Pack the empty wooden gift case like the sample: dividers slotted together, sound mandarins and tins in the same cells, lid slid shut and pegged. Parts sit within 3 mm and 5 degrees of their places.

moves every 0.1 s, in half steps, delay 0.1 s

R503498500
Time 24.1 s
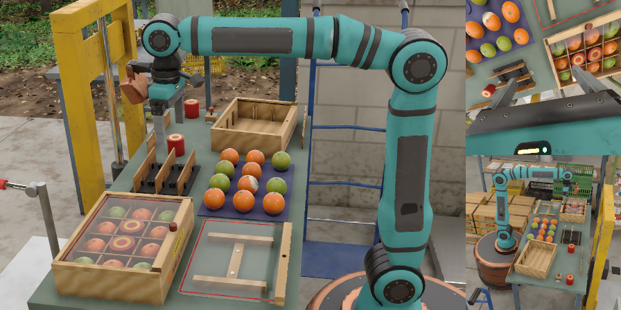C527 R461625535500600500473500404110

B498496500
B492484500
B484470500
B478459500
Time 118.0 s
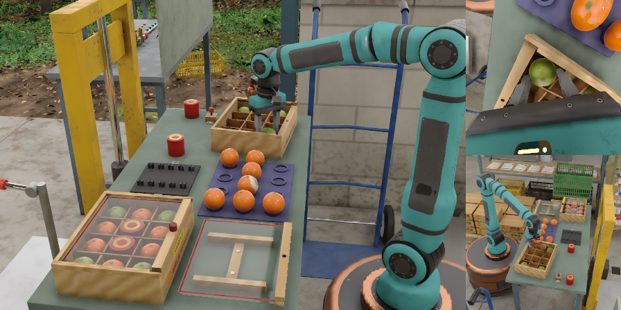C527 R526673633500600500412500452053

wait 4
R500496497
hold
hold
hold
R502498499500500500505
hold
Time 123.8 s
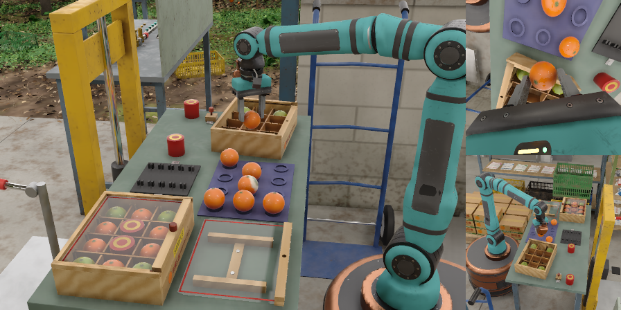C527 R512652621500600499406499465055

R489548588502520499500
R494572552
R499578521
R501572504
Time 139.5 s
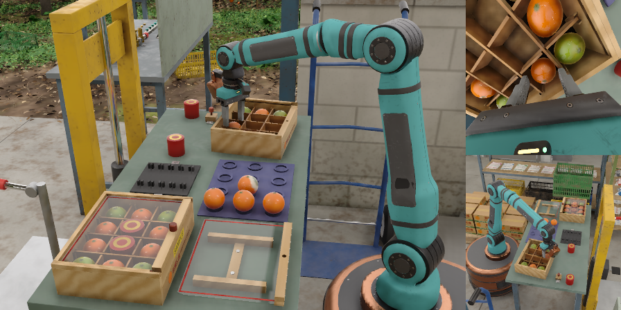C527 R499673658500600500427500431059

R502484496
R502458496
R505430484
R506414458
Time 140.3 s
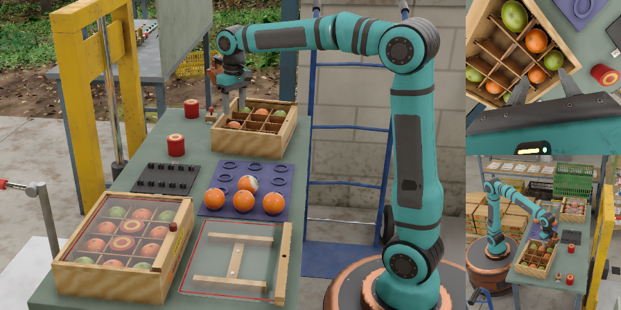C527 R500657643500600500427500431059

R511494343
R510498342
R510498342
R510500342
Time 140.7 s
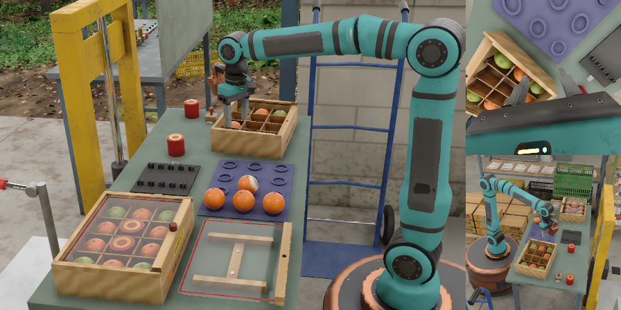C527 R501656619500600501427501431059

R510500342498500501509
R510498342
R510498342
R510500342
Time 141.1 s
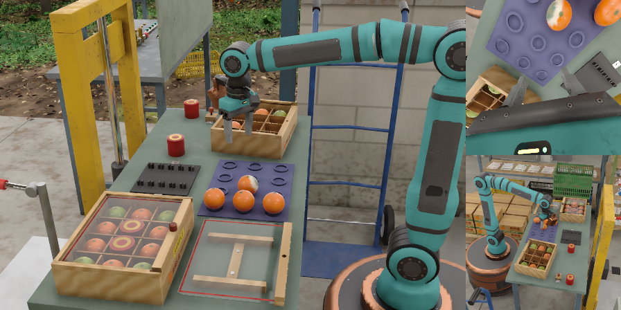C527 R503656587500600501427500431068

R510502344
R509508350
R509520363
R507538377
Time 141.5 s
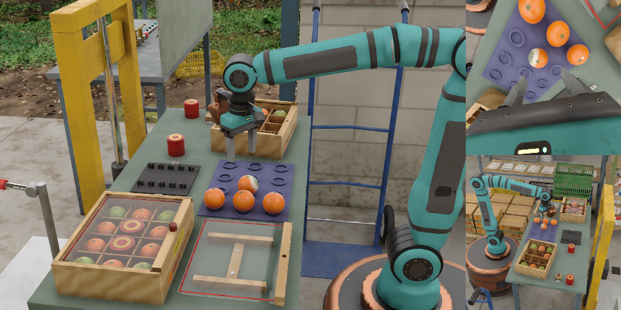C527 R504657560500600501427500431068

R506552405
R504562439
R504552469
R502532489
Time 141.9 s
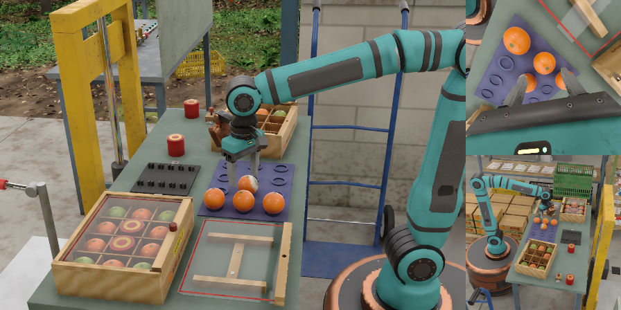C527 R505666544500600501428500431068

hold
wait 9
R503498500
hold
hold
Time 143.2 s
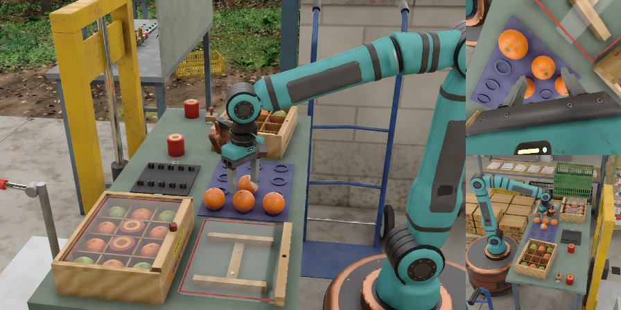C527 R505669543500600500427500431068

R501520502
R501540502
R501554502
R501550502
R503534500
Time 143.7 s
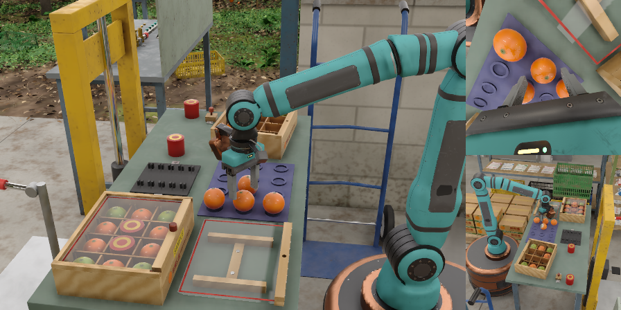C527 R505675543500600500427500431068

hold
hold
hold
R503498500500500500484
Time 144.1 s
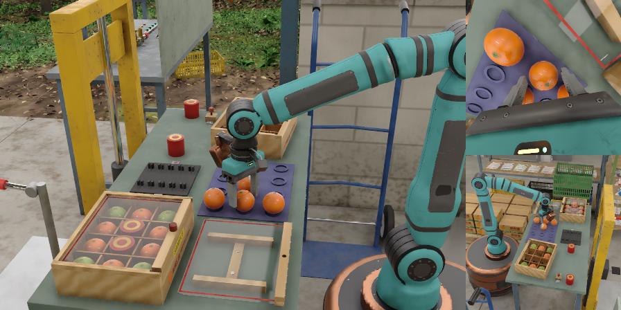C527 R505679543500600500427500431068

hold
hold
R500498500
hold
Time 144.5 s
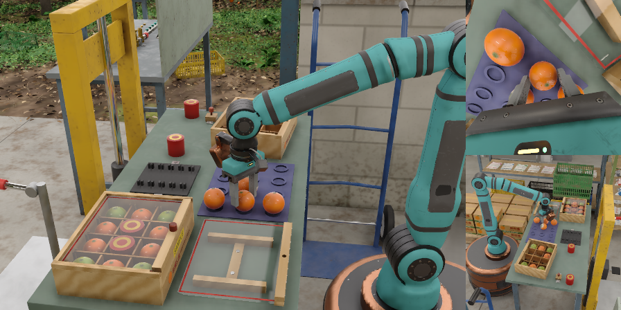C527 R505679544500600500427500431056

hold
hold
R503468500
R503438500
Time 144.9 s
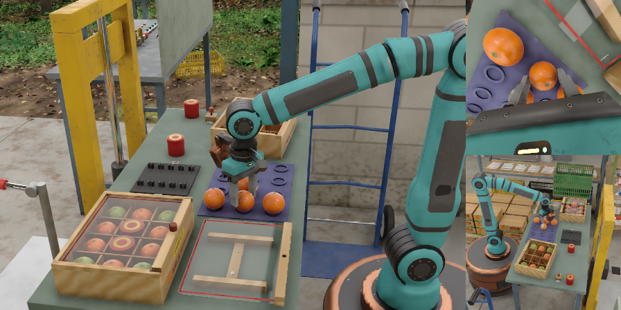C527 R505679543500600500427500431055

R502400506
R502382516500498500500
R500386550500496500500
R499406588500494500500
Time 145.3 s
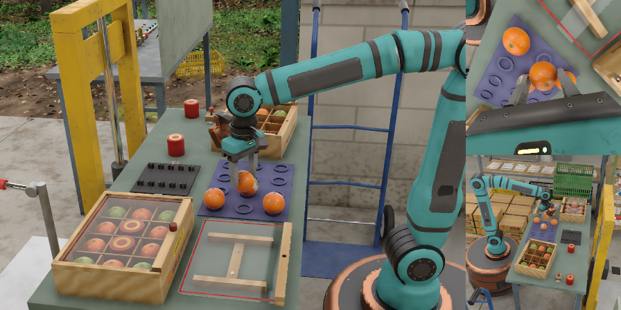C527 R505662545500600500428500431055

R500438626500494500500
R500464646500492500500
R500484656502492499500
R501494660503490500500
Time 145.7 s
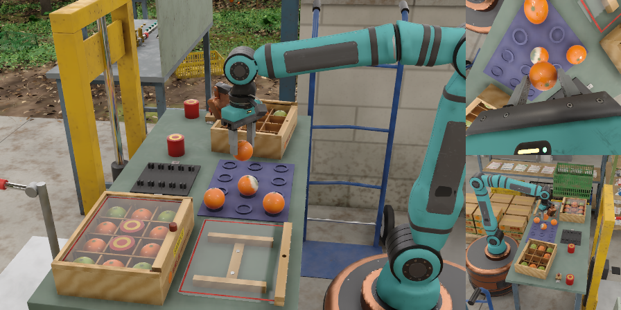C527 R505652564500600499430499428055

R499500661503490500500
R501500663503490500500
R499500661503490500500
R499500661503490500500
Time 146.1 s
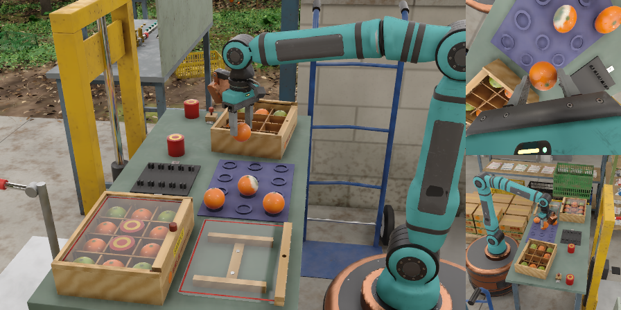C527 R504651596500600499435499424055

R499498661503490500500
R501498663502492499500
R501500663502492499500
R499500661502490499500
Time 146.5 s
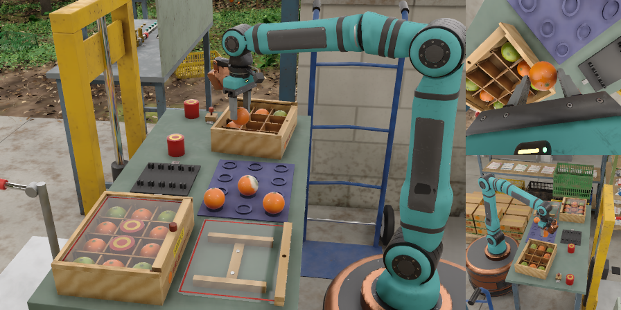C527 R504651625500600499440499420055

R499500661503490500500
R500502658503490500500
R499508654503492500500
R499518641502492499500
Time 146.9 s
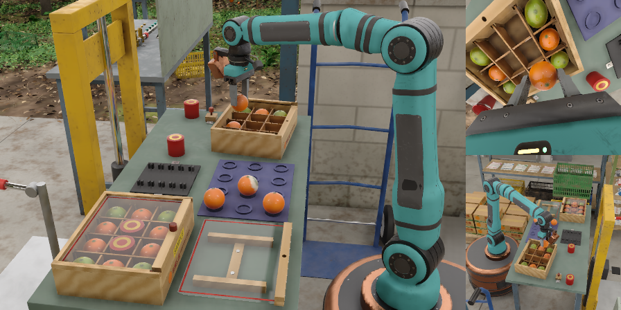C527 R504651653500600500444499417055

R499542614502494499500
R499566581502494499500
R500580543
R501582517501498502500
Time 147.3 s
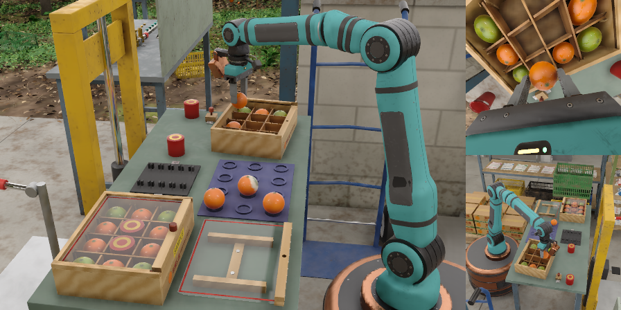C527 R504660673500600500448500415055

R500568503
R499552498
R499528498
R500512497
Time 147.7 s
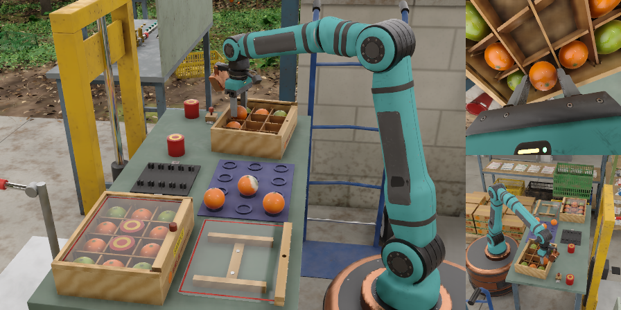C527 R503672674500600500448500415055

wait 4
R500496497
hold
R499494496
hold
hold
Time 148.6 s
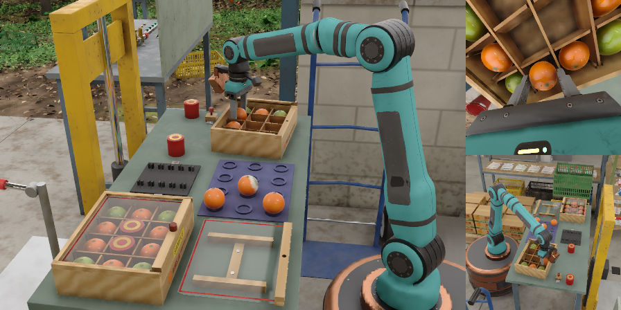C527 R503673674500600500448500415055

hold
R503498498500500500510
R503498498500500500504
R503492498
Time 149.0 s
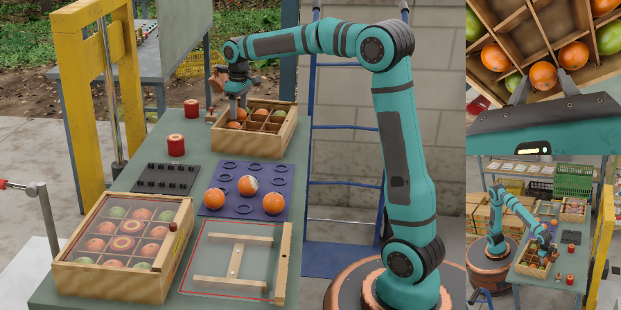C527 R503673674500600500448500415063

R503470498
R502444493
R498420471
R494414442500498500500
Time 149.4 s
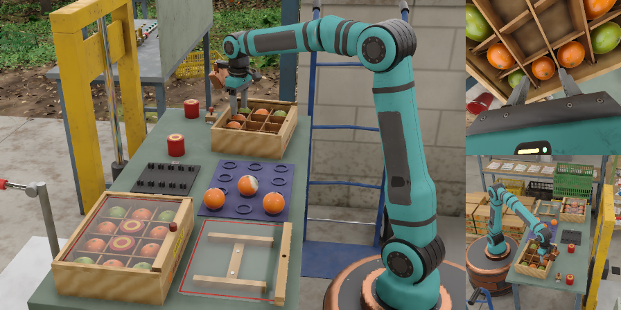C527 R503669674500600500448500415059

R489430403500494500500
R484456374500492500500
R481480353500490500500
R479492347500490500500
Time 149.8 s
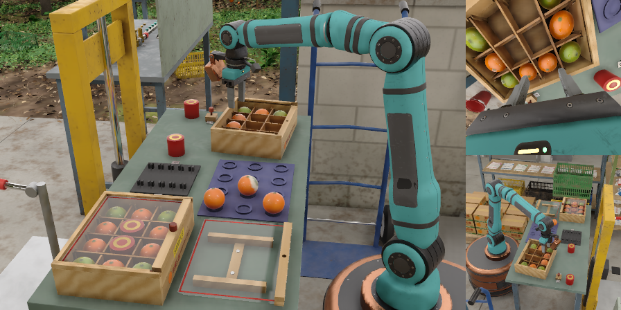C527 R501657659500600500450500413059

R480496345500492500500
R479498343500492500500
R480498342498492501500
R480498342498490501509
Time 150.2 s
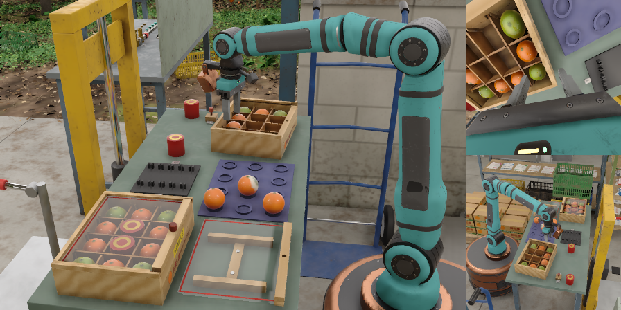C527 R497656628500600501456501410059

R480498342498490501500
R479498343498490501500
R479500343497492500500
R479498343497492500500
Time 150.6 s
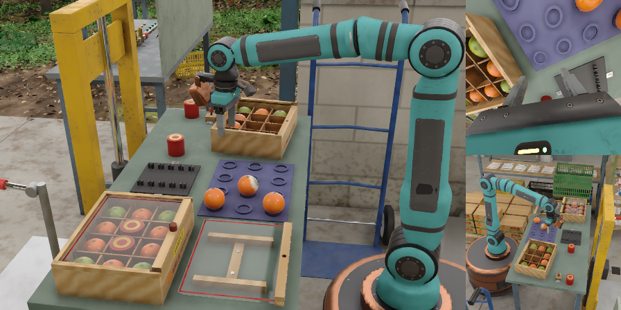C527 R493656600500600501462501408068

R479498343497492500500
R480500345498490501500
R481504349498490501500
R481512356498492501500
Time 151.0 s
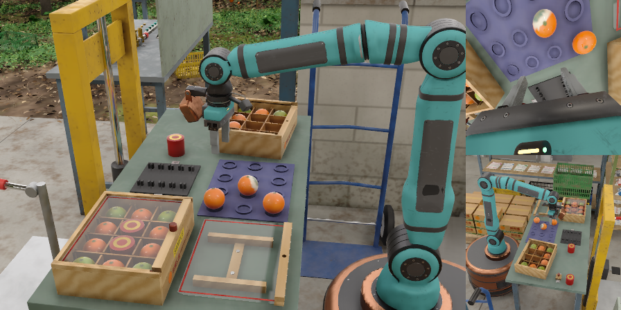C527 R489656576500600501466501406068

R482528371498492501500
R484546389
R489558423497496500500
R495560456
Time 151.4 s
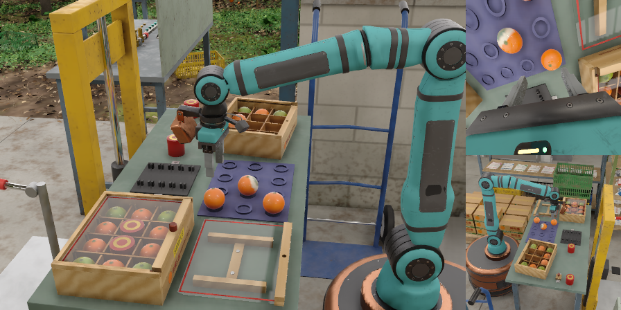C527 R486662550500600501471501404068

R498542481
hold
R502502499
hold
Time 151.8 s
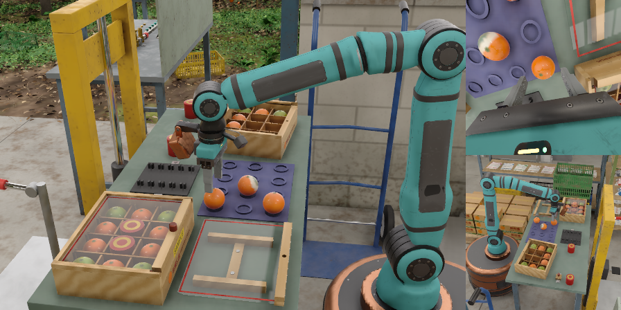C527 R485669547500600500471500404068

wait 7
R504498502
hold
hold
R501498502
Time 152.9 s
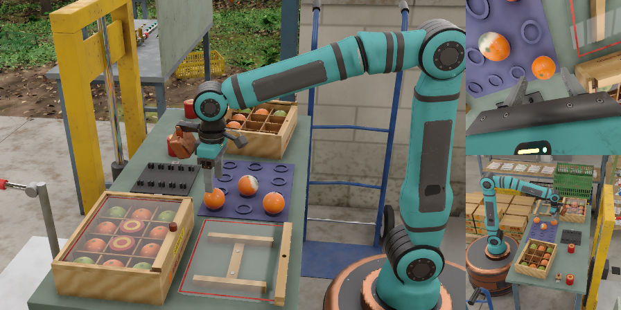C527 R485669547500600500471500404068

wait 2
R502520499
R502540499
R502556499
R500550500
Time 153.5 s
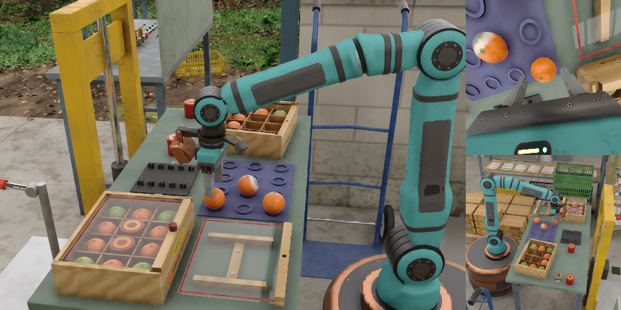C527 R485672547500600500471500404068

R502534499
hold
R503502500
hold
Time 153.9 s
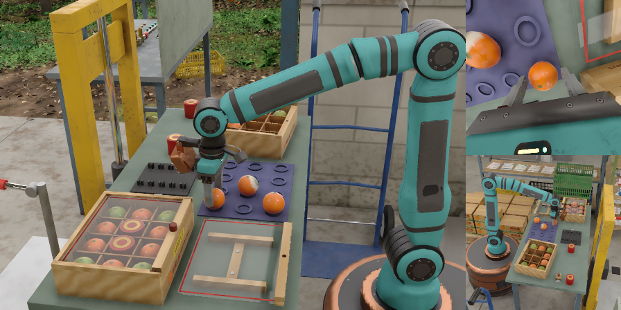C527 R485679547500600500471500404068

R501498502500498500484
hold
hold
hold
